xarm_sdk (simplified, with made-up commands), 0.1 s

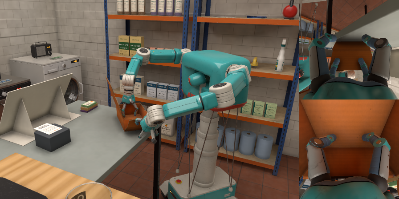R 533 -113 816, 1 -6 -100, 64 -77 5, 80, tips 0 -47 123, 47 0 123, 0 47 123, -46 0 123. L 553 221 862, -6 -73 -68, 75 41 -52, 80, tips 0 47 123, 47 0 123, 0 -47 123, -46 0 123. Base. Camera 976 1266 1424, -37 -87 -34, -92 39 2
right.set_servo_cartesian([532.7, -112.8, 816.4, 177.2, 1.8, 39.7])
right.set_gripper_position(542)
right.move_thumb(0.0, -47.2, 122.7)
right.move_index(47.2, 0.0, 122.8)
right.move_middle(0.0, 46.7, 122.9)
right.move_ring(-46.3, 0.0, 122.8)
left.set_servo_cartesian([553.5, 221.4, 861.5, -142.5, 31.6, 140.6])
left.set_gripper_position(538)
left.move_thumb(0.0, 46.6, 123.1)
left.move_index(46.5, 0.0, 123.1)
left.move_middle(0.0, -46.6, 123.0)
left.move_ring(-46.4, 0.0, 122.9)
base.move(0.0, 0.0, 0.0)

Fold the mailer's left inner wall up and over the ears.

right.set_servo_cartesian([530.9, -113.9, 802.5, 176.6, 3.7, 39.6])
right.set_gripper_position(574)
right.move_thumb(0.0, -51.2, 123.6)
right.move_index(59.1, 0.0, 123.2)
right.move_middle(0.0, 47.0, 122.9)
right.move_ring(-45.8, 0.0, 122.8)
left.set_servo_cartesian([558.7, 187.5, 880.9, -144.9, 30.1, 139.4])
left.set_gripper_position(542)
left.move_thumb(0.0, 46.4, 123.1)
left.move_index(46.4, 0.0, 123.1)
left.move_middle(0.0, -47.3, 123.0)
